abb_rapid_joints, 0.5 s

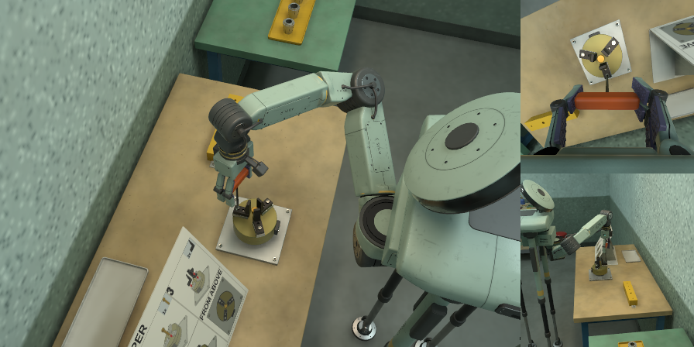R joints 70 115 -62 112 -53 105 -110, 586 -32 215, -4 2 -100, 30 95 0, 78. Torso joints 618. Base. Camera 349 616 1351, 14 -52 -84, -96 -29 1
MoveAbsJ [70.3,114.7,-61.5,111.9,-53.0,105.0,-109.6], vmax, fine, tool0;
g_MoveTo 77.8;
Set_torso [618.2];
Set_base [0.0,0.0,0.0];

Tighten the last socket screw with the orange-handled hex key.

MoveAbsJ [73.2,116.2,-61.4,113.1,-52.2,101.2,-49.6], vmax, fine, tool0;
g_MoveTo 68.2;
Set_base [-0.1,-0.1,0.0];
